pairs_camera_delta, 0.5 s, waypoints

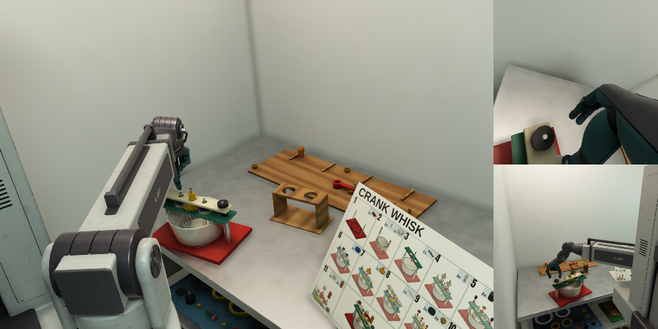R -212 43 1454, 12 89 45, -14 -43 89, 49, tips 5 6 123, 23 70 123, 6 70 123, -9 31 78, -18 32 70. Base. Camera 1701, -11 -88 -47

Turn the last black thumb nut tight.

position x=+0 y=-1 z=-1 rotation rx=-6.0 ry=-49.2 rz=-25.3 grip=-19 thumb thumb_x=+10 thumb_y=+19 thumb_z=-1 index index_x=+0 index_y=+0 index_z=+0 middle middle_x=+0 middle_y=+0 middle_z=+0 ring ring_x=+0 ring_y=+0 ring_z=-1 little little_x=+0 little_y=+0 little_z=+0 | base forward=+0 left=+0 turn_left=+0.0
